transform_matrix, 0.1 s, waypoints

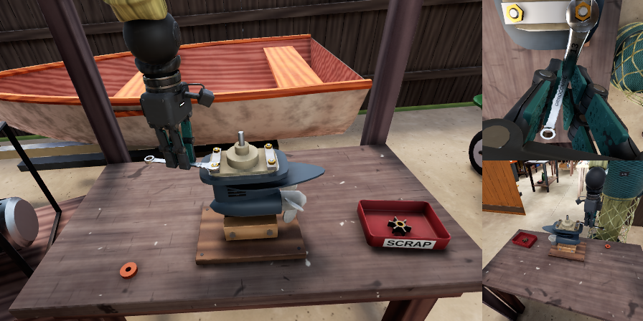R 660 -95 255, -2 0 -100, -99 10 2, 13. Base. Camera 236 -330 553, 80 20 -56, 20 -98 -7
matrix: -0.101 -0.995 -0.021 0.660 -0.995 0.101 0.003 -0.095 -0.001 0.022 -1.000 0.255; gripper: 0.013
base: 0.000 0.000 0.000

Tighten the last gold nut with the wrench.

matrix: -0.178 -0.984 0.000 0.669 -0.984 0.178 -0.002 -0.097 0.002 0.000 -1.000 0.257; gripper: 0.000
base: 0.000 0.000 -0.001
